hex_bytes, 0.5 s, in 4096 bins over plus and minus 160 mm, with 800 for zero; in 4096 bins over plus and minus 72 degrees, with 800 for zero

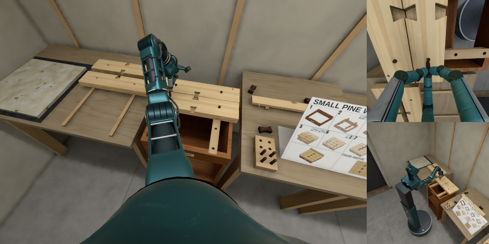R -69 521 580, 0 100 0, -72 0 -70, 5, tips 0 -8 151, 11 6 152, -10 6 152. Base. Camera 698, 0 82 58, 100 0 0

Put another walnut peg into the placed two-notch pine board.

8097E595E7CE81F800DDD80D7FF80D7F3800800800800800800800800
